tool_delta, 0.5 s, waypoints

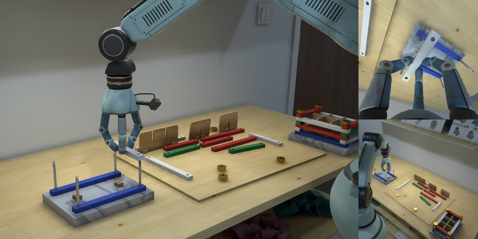R -135 383 1061, 2 100 0, -76 1 -65, 20, tips 0 -20 147, 14 10 145, -13 10 145. Base. Camera 514, 0 28 96, 100 -1 0

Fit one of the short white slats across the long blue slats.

R486485506502502500485t500506498i498497499m501496499
